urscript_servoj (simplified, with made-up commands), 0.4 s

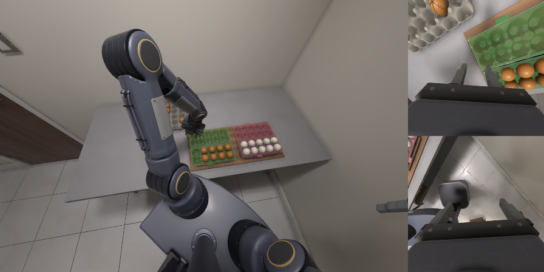R joints 19 -5 0 100 -19 79 -17, 326 -397 1156, 0 0 -100, 0 -100 0, 110. L joints 12 22 -5 127 -54 38 45, 324 336 917, -6 21 -98, 24 -95 -22, 43. Torso joints 568. Base. Head 35 58. Camera 28 39 1567, 43 30 -85, 57 -82 0
right: servoj([0.3372, -0.0878, -0.0055, 1.7376, -0.3337, 1.3820, -0.2976])
right: rq_move(0)
left: servoj([0.2016, 0.3820, -0.0813, 2.2212, -0.9455, 0.6660, 0.7802])
left: rq_move(154)
set_torso([0.568])
set_base([0.000, 0.000, 0.0000])
set_head([0.6113, 1.0131])

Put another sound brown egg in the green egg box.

right: servoj([0.3368, -0.0880, -0.0049, 1.7380, -0.3347, 1.3821, -0.2964])
left: servoj([0.4065, 0.4421, -0.1110, 1.9366, -0.7758, 0.7221, 0.5045])
set_base([0.000, 0.000, 0.0001])
set_head([0.6103, 1.0130])
